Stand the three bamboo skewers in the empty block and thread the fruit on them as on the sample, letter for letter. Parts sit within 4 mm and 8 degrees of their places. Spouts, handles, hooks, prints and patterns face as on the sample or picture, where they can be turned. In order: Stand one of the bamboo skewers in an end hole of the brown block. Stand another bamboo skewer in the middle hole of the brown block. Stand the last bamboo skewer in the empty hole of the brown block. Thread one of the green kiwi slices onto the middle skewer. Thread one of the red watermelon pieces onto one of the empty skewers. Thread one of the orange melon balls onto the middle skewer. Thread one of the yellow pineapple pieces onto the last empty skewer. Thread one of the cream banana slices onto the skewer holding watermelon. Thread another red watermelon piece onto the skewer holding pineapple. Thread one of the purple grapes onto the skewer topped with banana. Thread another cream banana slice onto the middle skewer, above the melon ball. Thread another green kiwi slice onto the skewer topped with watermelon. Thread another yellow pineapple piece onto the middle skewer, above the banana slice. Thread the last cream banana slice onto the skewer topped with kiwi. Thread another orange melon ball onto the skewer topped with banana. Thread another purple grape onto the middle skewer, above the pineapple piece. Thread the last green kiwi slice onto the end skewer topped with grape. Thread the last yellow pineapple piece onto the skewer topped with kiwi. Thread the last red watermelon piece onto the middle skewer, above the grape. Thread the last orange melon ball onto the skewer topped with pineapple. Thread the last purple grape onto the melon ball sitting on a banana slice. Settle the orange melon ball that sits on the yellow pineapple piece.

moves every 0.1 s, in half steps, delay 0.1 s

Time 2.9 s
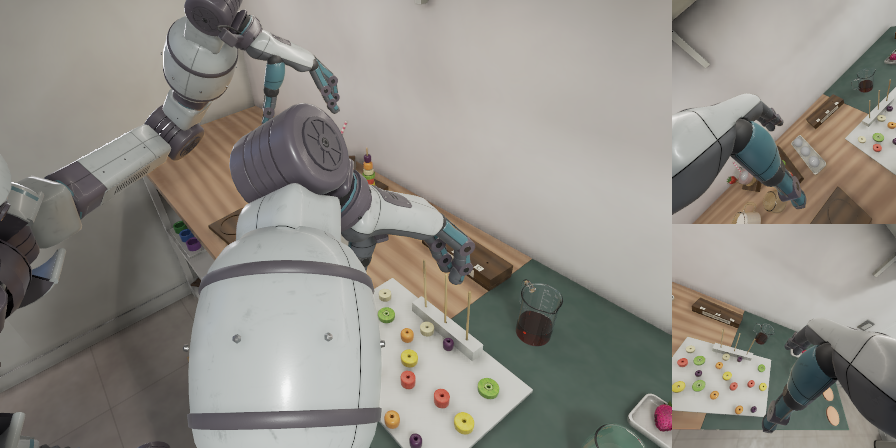C537 R506608353500600500595500532119t521486652i530630654m506630655e470610243 L468593466500600500405500469119t522514652i530370654m506370654e381616511

B478537500
B479535500
B480533500
B482529500
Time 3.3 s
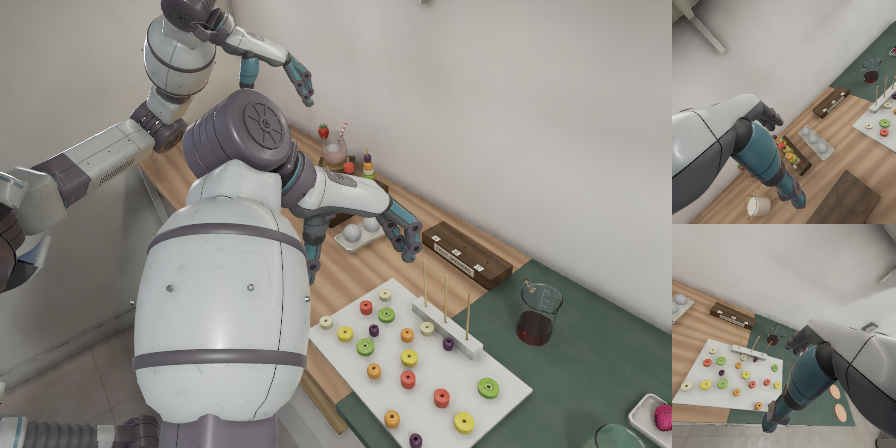C537 R492607364500600500595500532119t521486652i530630654m506630655e456610255 L454593477500600500405500469119t521514652i530370654m506370654e368616523

B485525500
B489519500
B492514500
B495508500
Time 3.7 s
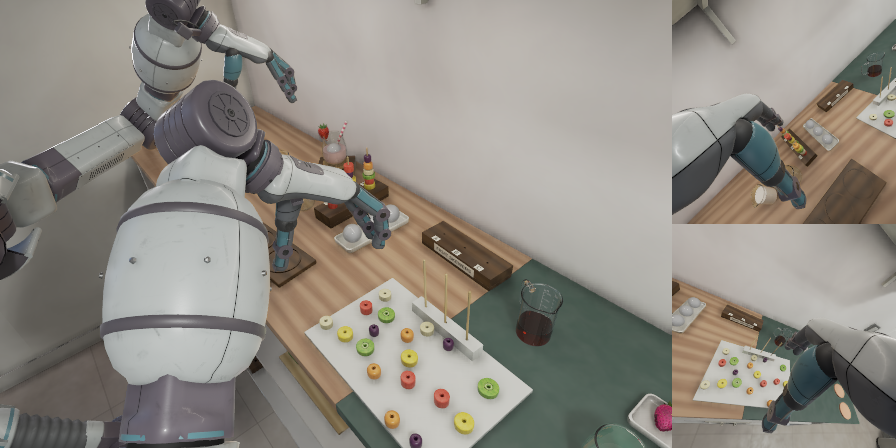C537 R483607372500600499595500532119t521486652i530630654m506630655e447610263 L445592485500600500405500469119t521514652i530370654m506370654e358616531

hold
hold
hold
hold
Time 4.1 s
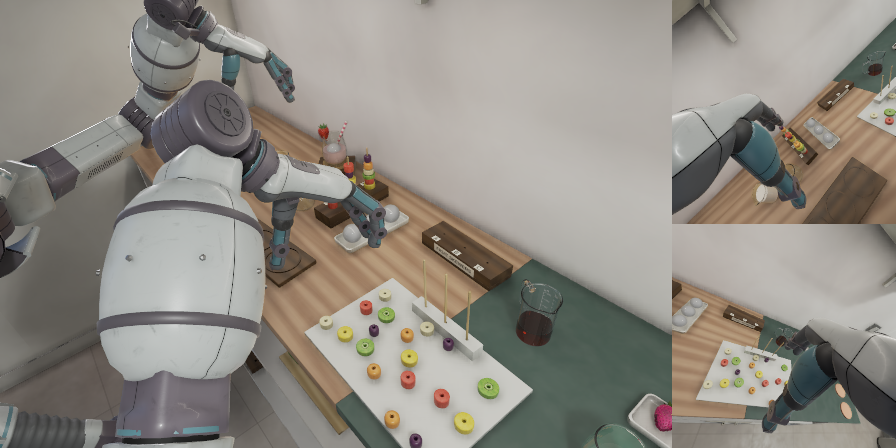C537 R483607372500600500595500532119t521486652i530630654m506630655e445610265 L445593486500600500405500469119t522514652i530370654m506370654e356616533

hold
hold
hold
Ri498500500m500484500
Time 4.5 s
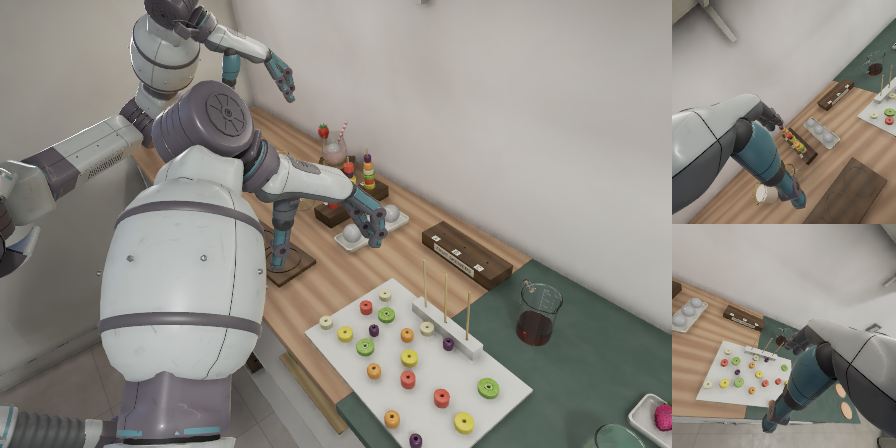C537 R483607373500600500595500532119t521486652i530630654m506630655e445610265 L445593486500600500405500469119t521514652i530370654m506370654e356616532

Ri495500500m500452488
Ri493500499m502431459
Ri494500499m503443442
Rm503472452
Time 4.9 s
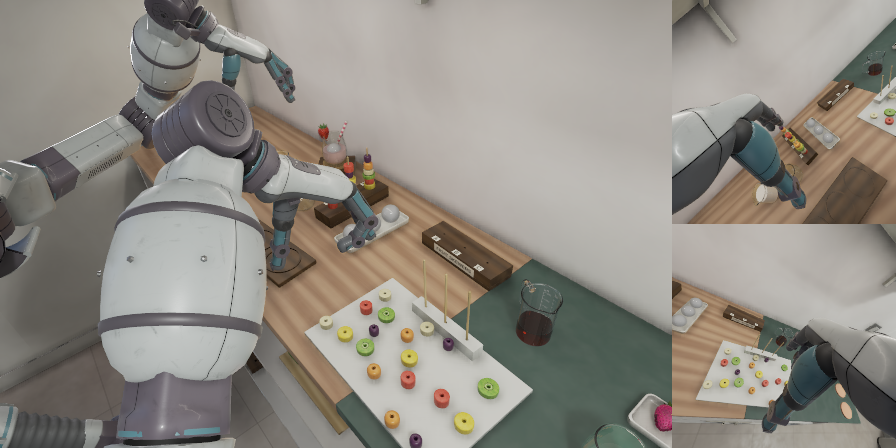C537 R483607372500600500595500532092t521486652i524629653m506569630e445610265 L445593486500600500405500469119t522514652i530370654m506370654e356616533

hold
Rm500499493
hold
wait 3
R513510509t500503501i499489502
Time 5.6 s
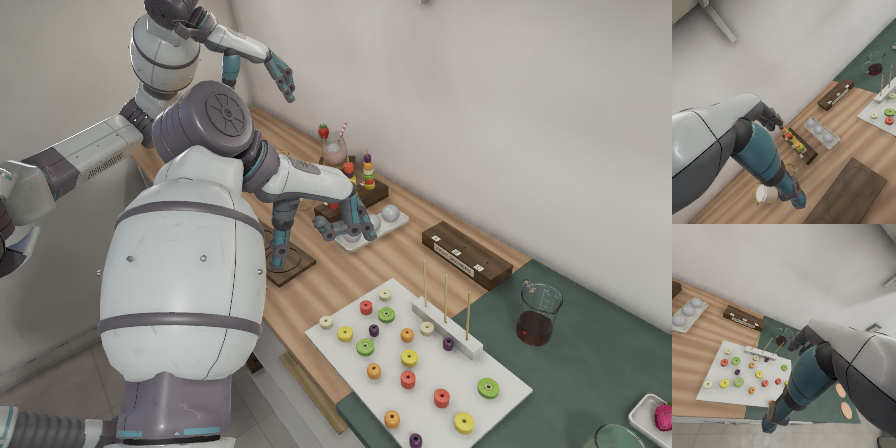C537 R483607372500600500595500532085t521486652i522629653m508554593e445610265 L445593486500600500405500469119t522514652i530370654m506370654e356616533

R529524522501500498500t500507501i499486502
R551540536t500510501i500485501
R566550546502500496500t500511500i500488500
R571556553501500494500t500510500i500489500
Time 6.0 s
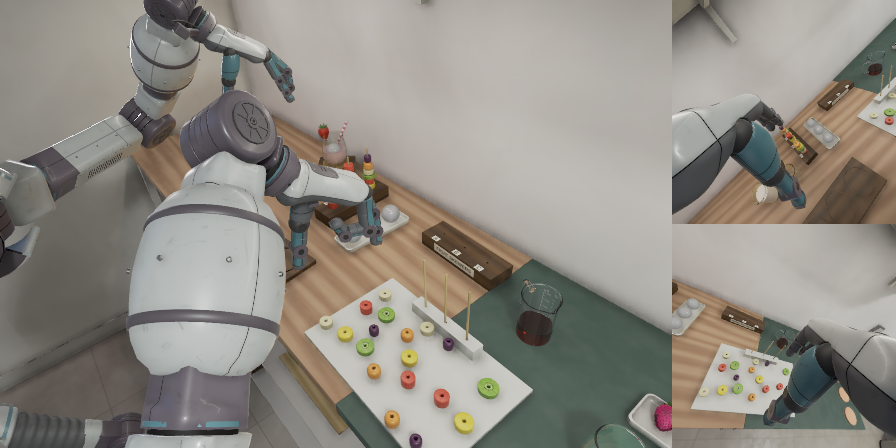C537 R490613378500600500595500532069t522495653i521614654m508554593e447612267 L444592486500600500405500469119t522514652i530370654m506370654e356616533

R573558554501500494500t500510500i500489500
R573558554503500495500t500511500i500489500
R574558552503500495500t500512500i500489500
R574560552502500492500t500512500i501489500
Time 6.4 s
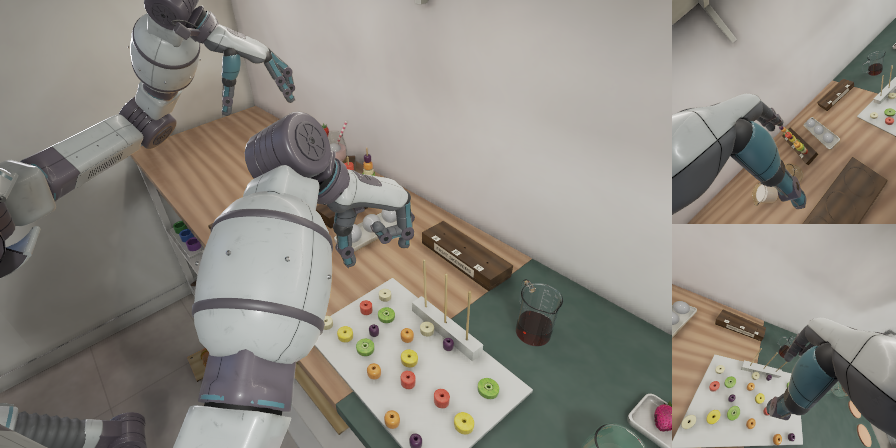C537 R505625389503600501595497532049t522507653i521600654m508554593e451617276 L445593486500600500405500469119t522514652i530370654m506370654e356616533

R575558555t500511500i501489500
R573556554503500495500t500511500i501489500
R569554550503500495500t500510500i501489500
R553542537503500495500t500510500i501491500
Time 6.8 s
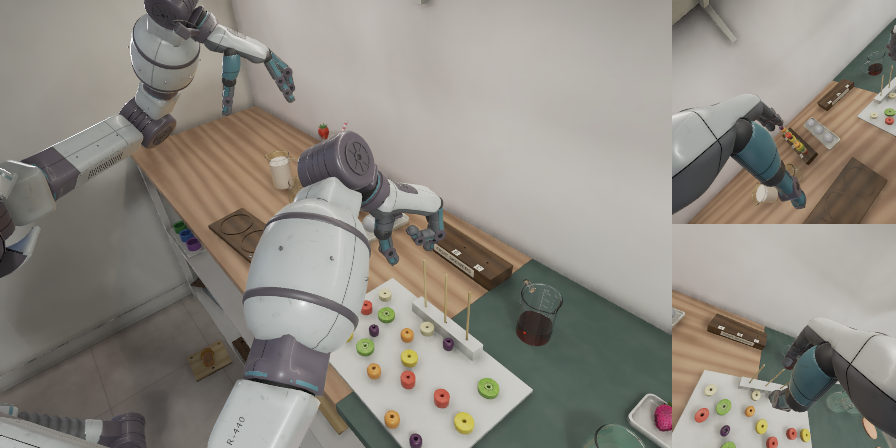C537 R520637399505600501595494532029t522521653i523587655m508554593e454622286 L445593486500600500405500469119t522514652i530370654m506370654e356616533

R534526525503500495500t500510500i500496500
R517512511t500510500i500497500
R504504505t500501500i500498500m500500499
Rt501509498i502487497m500500497
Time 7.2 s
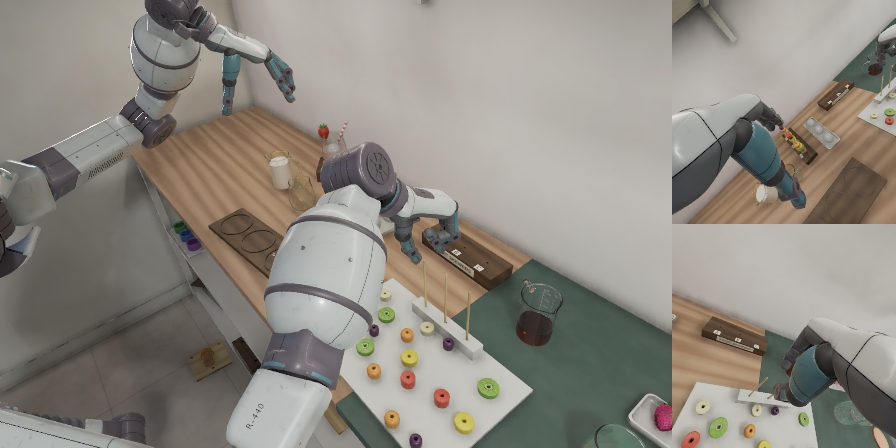C537 R526642404508600502594492532014t522533653i523580655m508554593e455625292 L445593486500600500405500469119t521514652i530370654m506370654e356616533

Rt500501500i500499500m500500499
Rt500504501m500500501
Rt500503499i500500501m500500501
R497510510t499499500i499503501m500500501
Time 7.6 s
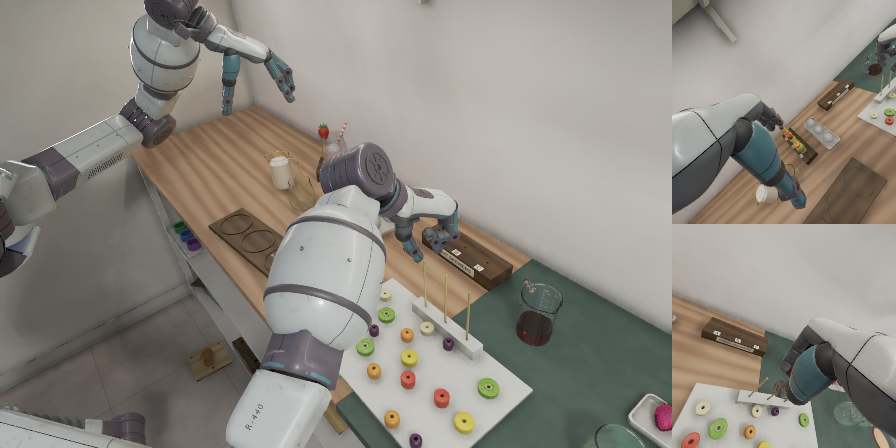C537 R526642404508600503594492532010t522535653i524577654m508554593e455625292 L445593486500600500405500469119t522514652i530370654m506370654e356616533

R495524522499500497500t500501500
R494538524t499499501
R497542514
R497542505i500501500
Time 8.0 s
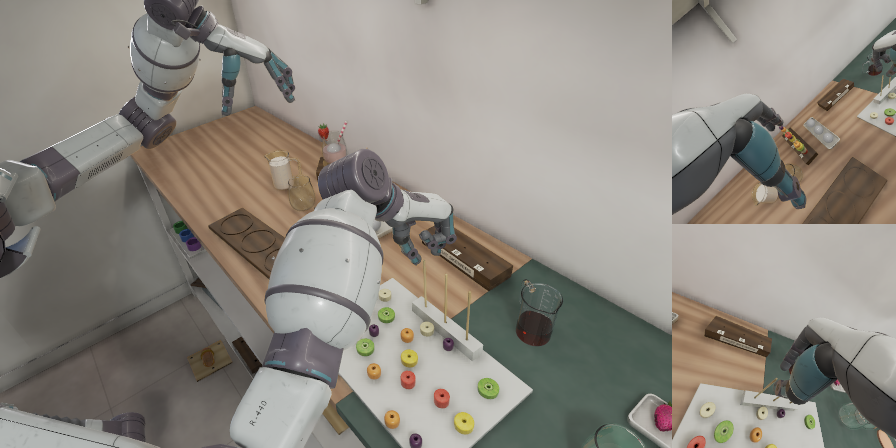C537 R525647408509600502594491532010t522536653i523579655m508554593e456627294 L445593486500600500405500469119t521514652i530370654m506370654e356616533

R500538500
R500526500
hold
hold
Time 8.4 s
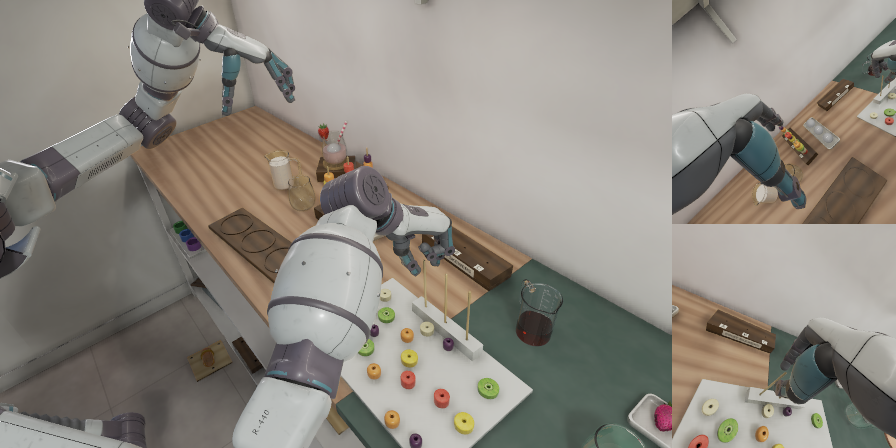C537 R525654408509600502594491532010t521536653i523579655m508554593e455630293 L445593486500600500405500469119t522514652i530370654m506370654e356616533

hold
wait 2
R501500498
hold
R501500498
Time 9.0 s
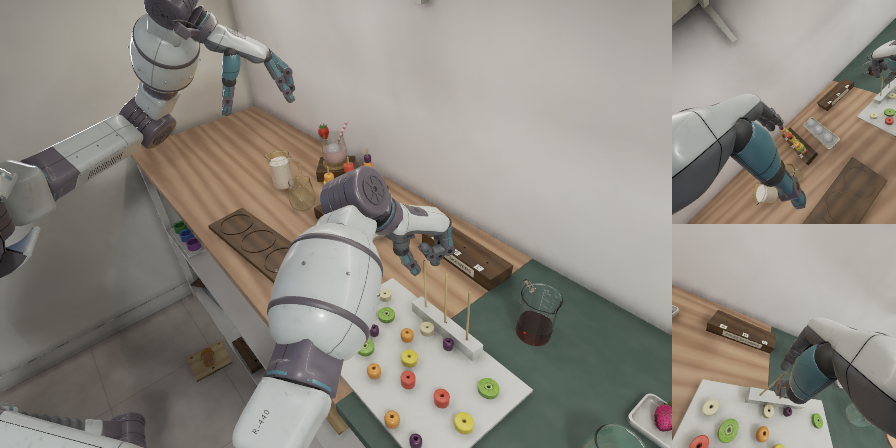C537 R525653408509600502594490532010t521536653i523579655m508554593e455630293 L445593486500600500405500469119t521514652i530370654m506370654e356616533

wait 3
Rt500504500i500497500
R499500502t500506500i500495500
Ri500494500
Rt500505500i501494500
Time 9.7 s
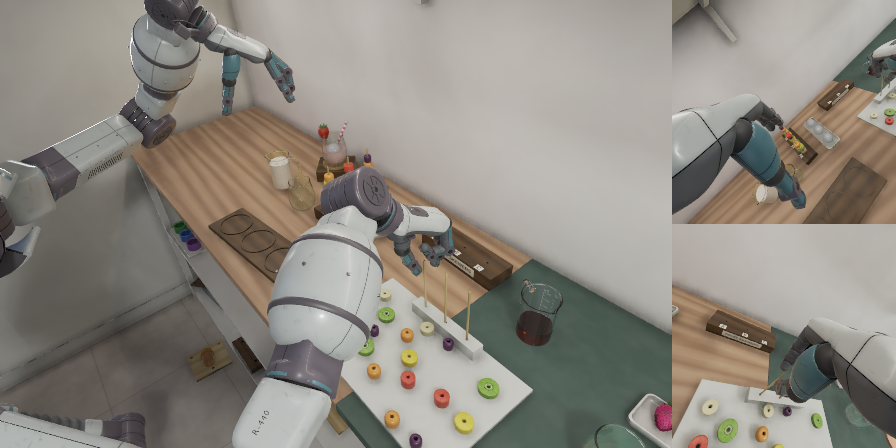C537 R525653408509600502594491532006t521539653i523577655m508554593e455630293 L445593486500600500405500469119t521514652i530370654m506370654e356616533

Rt500505500i501494500
Rt500505500i501494500
Rt500505500i501494500
Rt500505500i501495500
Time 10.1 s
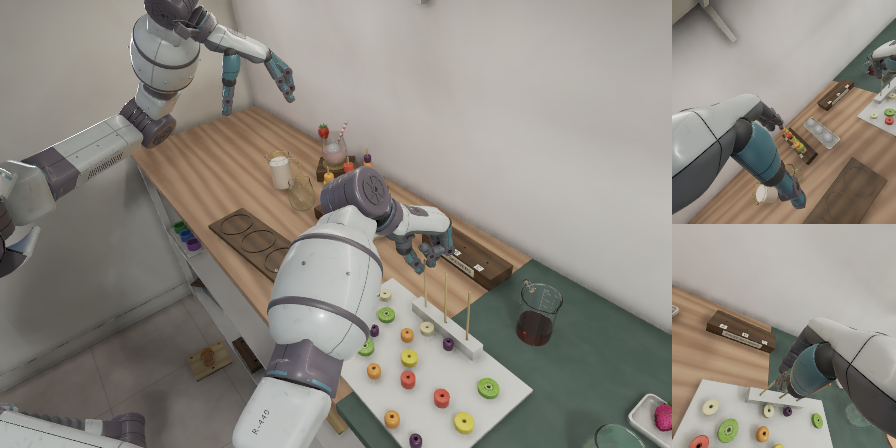C537 R525653408509600502594491532000t521545653i524570655m508554593e455630293 L445593486500600500405500469119t521514652i530370654m506370654e356616533

Rt500501499i500498499
Rt500503498i500495498m500500498
R500500500m500499496
Rt501505499i500499499
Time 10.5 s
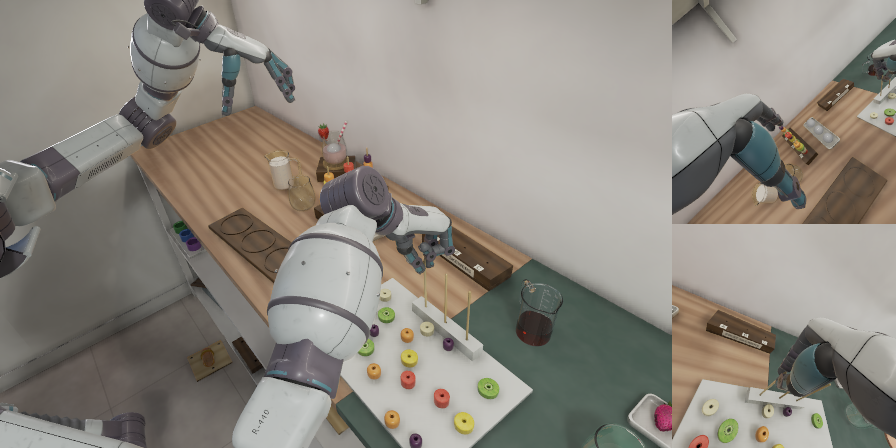C537 R525653408509600502594490532000t521545654i525565655m508554592e455630293 L445593486500600500405500469119t522514652i530370654m506370654e356616533

R500496500m500500496
R500480500
R499458502
R503432511m500500498
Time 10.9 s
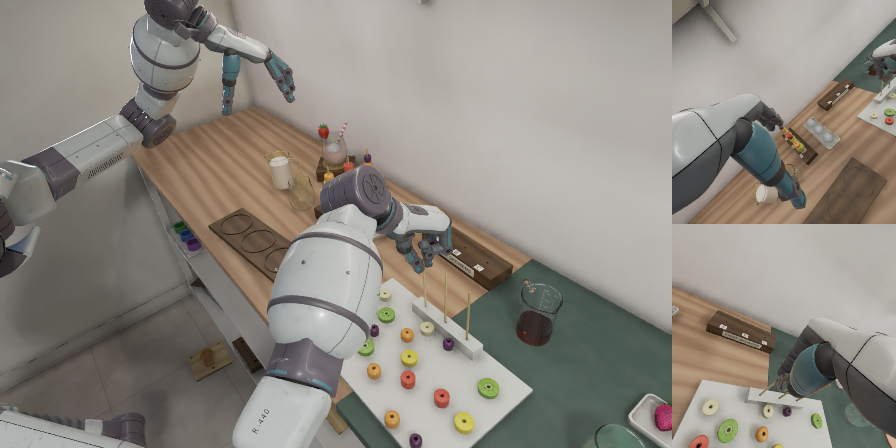C537 R525652408509600502594491532000t521544654i525564655m508554588e455630293 L445593486500600500405500469119t522514652i530370654m506370654e356616533

R508420524
R520440556
R532476582
R537502601
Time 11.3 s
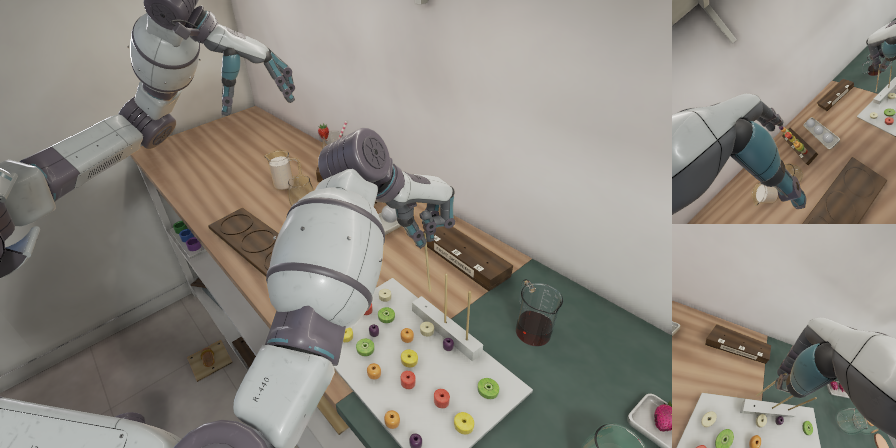C537 R527638413509600503594490532000t521544654i525564655m508554586e458622300 L444592485500600500405500469119t521514652i530370654m506370654e356616533

R540506605
R538508604
R537506601e501492611
R537506601
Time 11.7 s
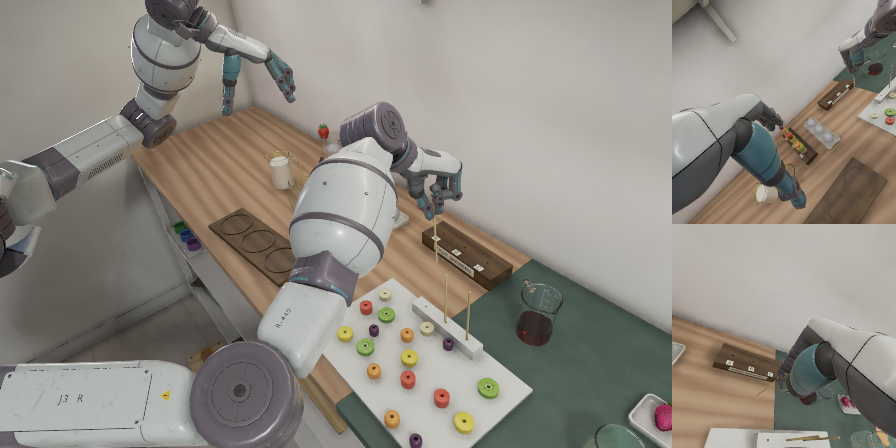C537 R535639434508600502594492532000t521544654i525564655m508554586e460619322 L445593486500600500405500469119t522514652i530370654m506370654e356616533

R539508602
R537510601
R534508595
R527504573
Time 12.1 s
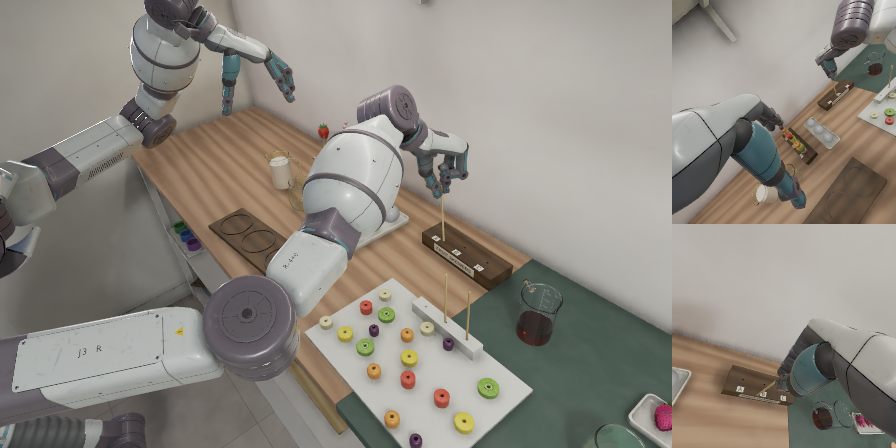C537 R543640454508600502594492532000t521544654i525564655m508554586e458615346 L445593486500600500405500469119t521514652i530370654m506370654e356616532

R520504549
R511502522
hold
R501502498
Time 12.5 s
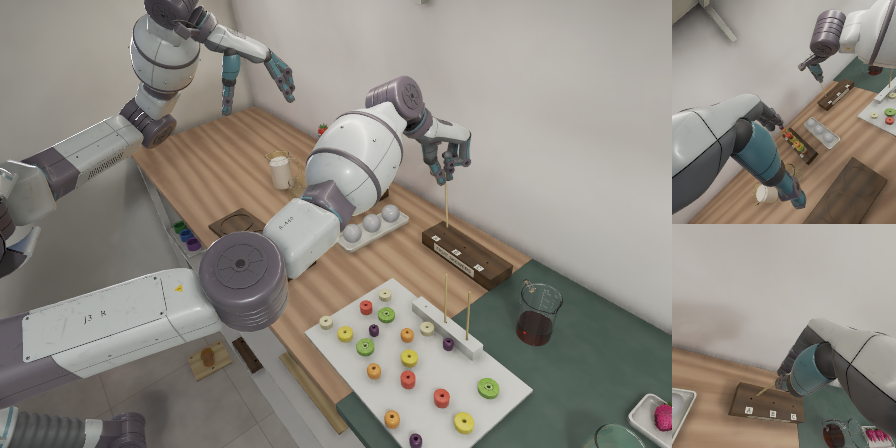C537 R547641465509600502594491532000t521544654i525564655m508554586e454611361 L444593486500600500405500469119t521514652i530370654m506370654e356616533

hold
hold
hold
R502500501
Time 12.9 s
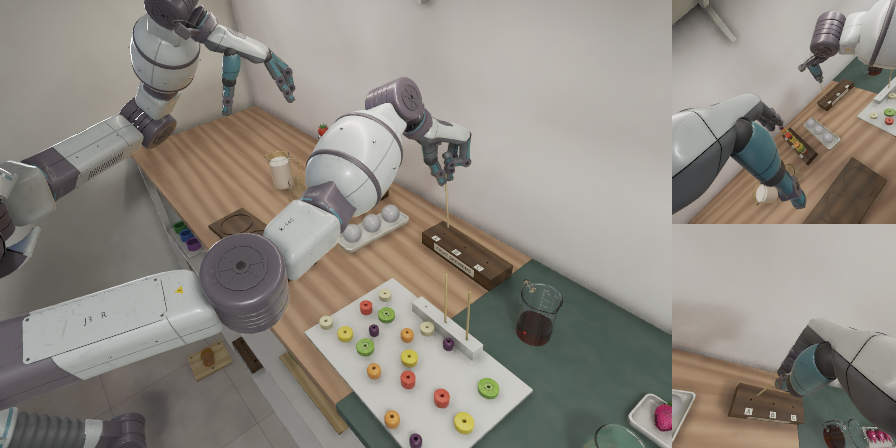C537 R547641465509600502594491532000t521544654i525564655m508554586e454612361 L445593486500600500405500469119t521514652i530370654m506370654e356616533

R502500501
hold
hold
R499504502501500503500
R502506501500500504500
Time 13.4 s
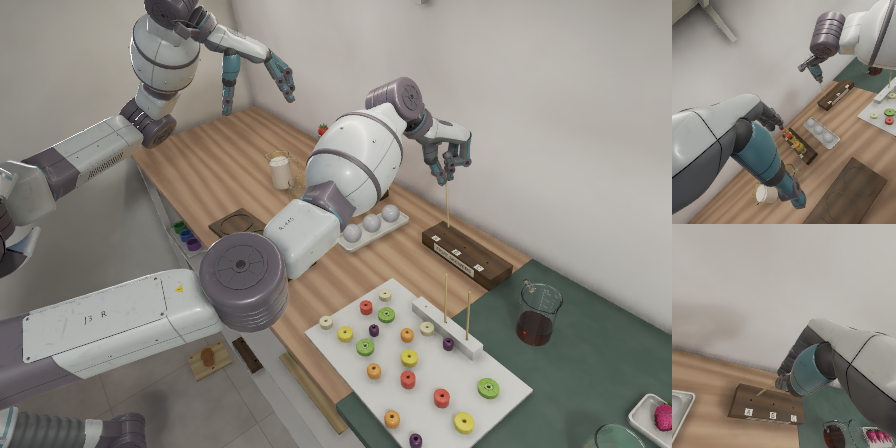C537 R547641465509600502594490532000t521544654i525564655m508554586e454612361 L445593486500600500405500469119t521514652i530370654m506370654e356616533

R504512502501500507500
R504512502502500510500
R504514502502500510500
R504510500501500507500
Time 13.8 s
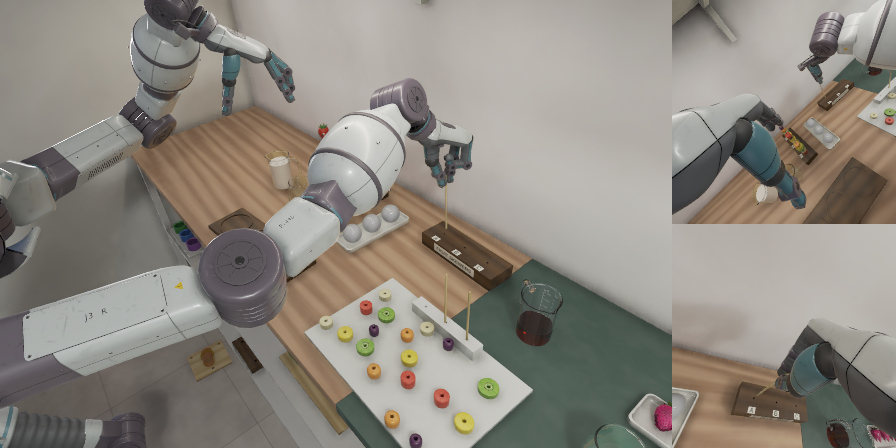C537 R547643466504600503595495532000t521544654i525564655m508554586e453612364 L445593486500600500405500469119t522514652i530370654m506370654e356616533

R502510501
R500510500
R500508500
hold
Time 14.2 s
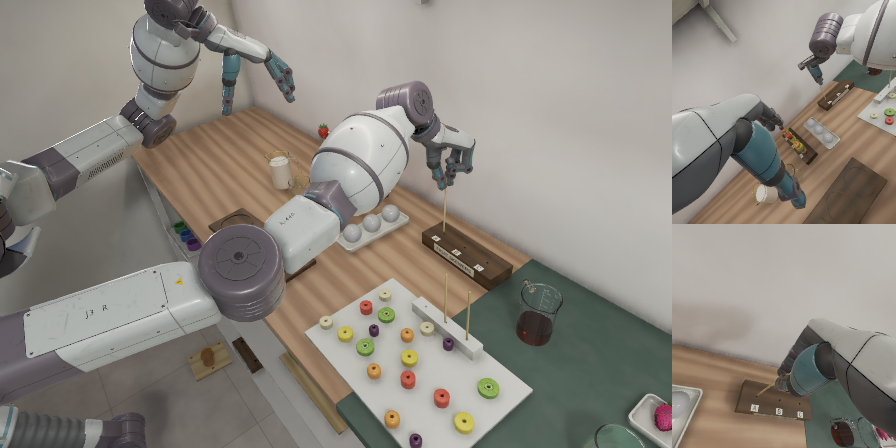C537 R547645466501600503595498532000t521544654i525564655m508554586e453612366 L445593486500600500405500469119t521514652i530370654m506370654e356616533

hold
hold
R500502500
R501502498
R501506498
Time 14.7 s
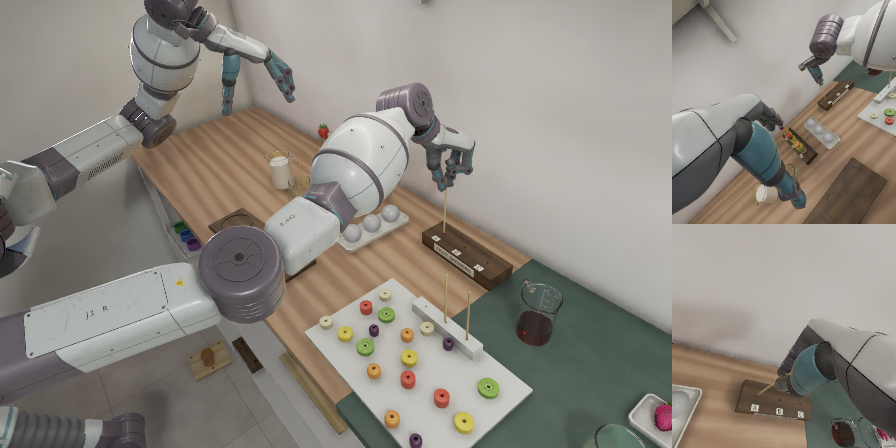C537 R548646466501600503595498532000t521544654i525564655m508554586e453612365 L445593486500600500405500469119t521514652i530370654m506370654e356616533

R503506499
R500508500
R500508500
hold
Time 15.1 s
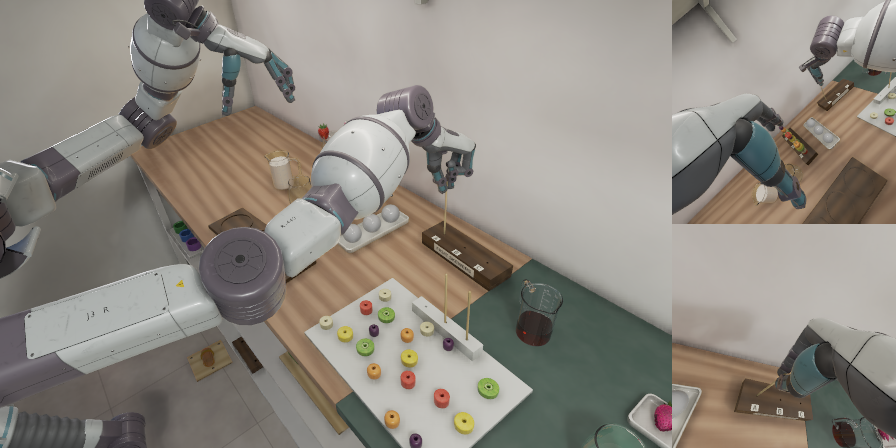C537 R548647466501600503595498532000t521544654i525564655m508554586e453613365 L445593486500600500405500469119t521514652i530370654m506370654e356616533

hold
hold
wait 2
R500512500
R500522500
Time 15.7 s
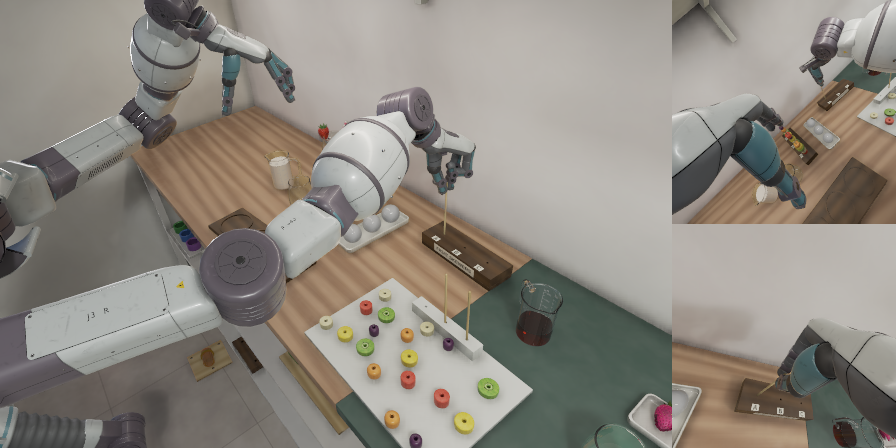C537 R548647466501600503595498532000t521544654i525564655m508554586e453613365 L445593486500600500405500469119t521514652i530370654m506370654e356616533

R500530500
R500526500
R500516500
hold
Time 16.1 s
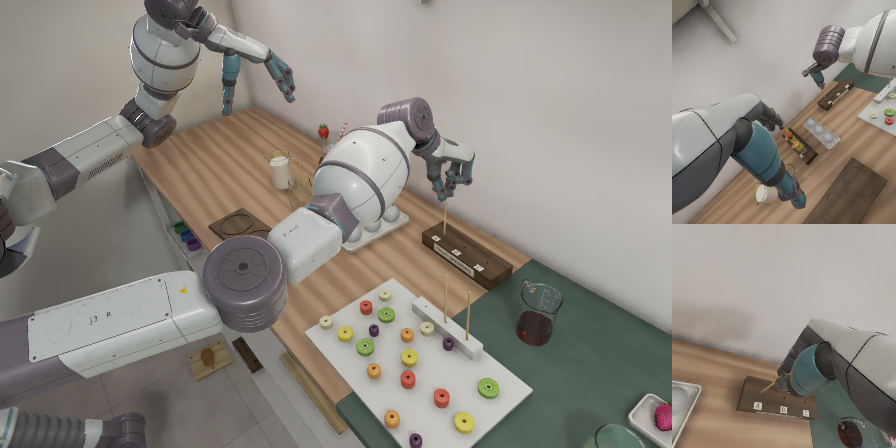C537 R548653466501600503595498532000t521544654i525564655m508554586e453616364 L445593486500600500405500469119t521514652i530370654m506370654e356616533

hold
hold
Rt502505499i500501500
Rt501502499
Rt500499500
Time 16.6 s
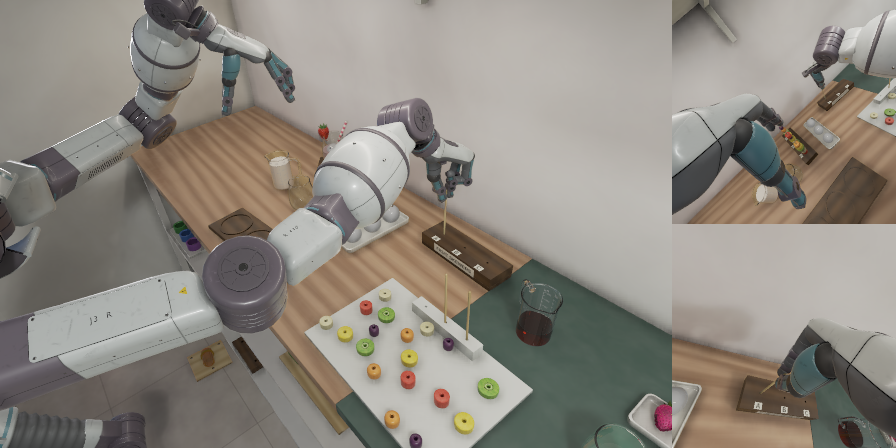C537 R548653466501600503595498532000t521544654i525564655m508554586e453616364 L445593486500600500405500469119t521514652i530370654m506370654e356616533

R500498500
Ri500502501
R500496500t500500499i499504501
R501480498t500498500i499506502
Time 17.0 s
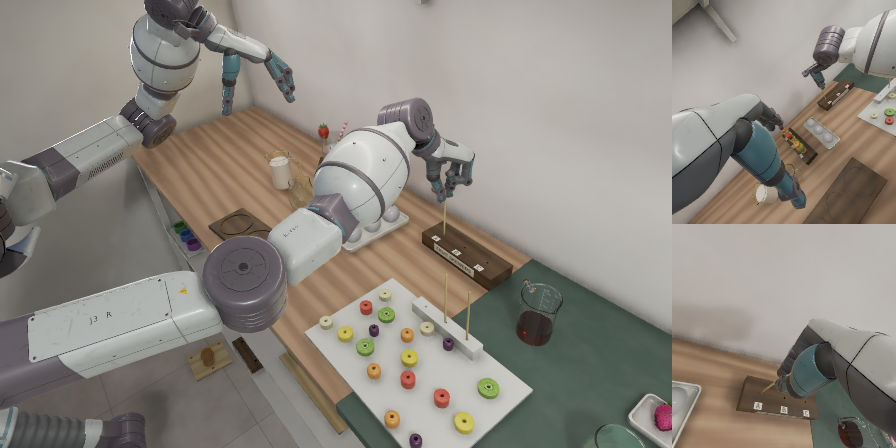C537 R548653466501600503595498532000t521541654i526562654m508554586e453616364 L445593486500600500405500469119t521514652i530370654m506370654e356616533

R497458492t500495499i498512501m500500502
R492442464t500492499i497520501m500500504e513490457
R484442431499500497500t501492499i498516500m500500505
R483454403t500496500i499506499m500500503
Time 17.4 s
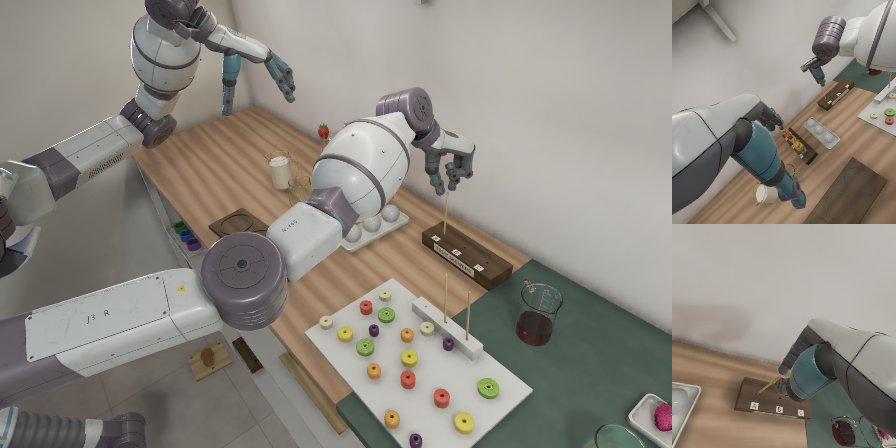C537 R547646464502600503595498532006t521537653i524574656m508554588e454613361 L445593486500600500405500469119t521514652i530370654m506370654e356616533

R481468390499500497500t501500500m500500503
R479480385t500502500
R476486386500500500500t500503500i500499500
R476492386500500500500t500503500
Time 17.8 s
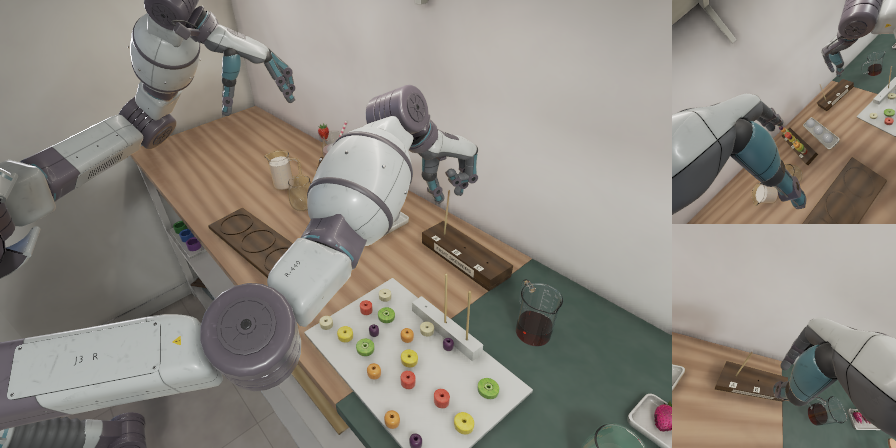C537 R543638442505600503595495532013t521534653i523580655m509554592e459616336 L445593485500600500405500469119t522514652i530370654m506370654e356616533

R475500385498500499500t500502500e498524384
R477508384498500499500m500500501e491528387
R477514384498500499500
R478518387
